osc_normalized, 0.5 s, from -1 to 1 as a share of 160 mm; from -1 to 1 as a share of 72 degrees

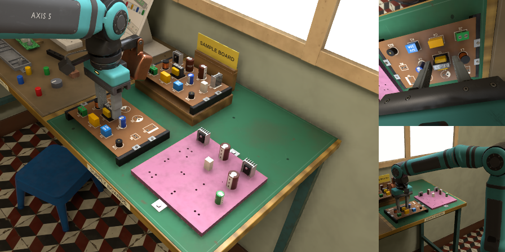R 580 198 36, 0 0 -100, -3 100 0, 45. Camera 219 -410 561, 56 53 -63, 73 -68 7

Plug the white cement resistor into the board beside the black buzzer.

[0.055, -0.221, 0.261, 0.000, 0.000, 0.000, 0.18]
